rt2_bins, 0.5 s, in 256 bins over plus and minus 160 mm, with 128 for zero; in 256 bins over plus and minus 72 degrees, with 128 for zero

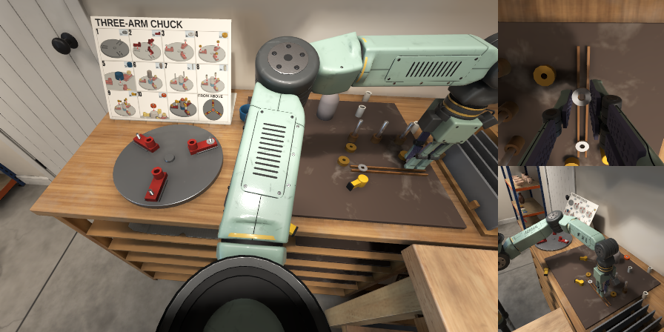R 564 -444 928, 1 -1 -100, -99 14 -1, 21. Camera 232 -5 1337, 63 -4 -78, -6 -100 0

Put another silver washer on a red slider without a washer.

0 147 217 135 128 128 128 227
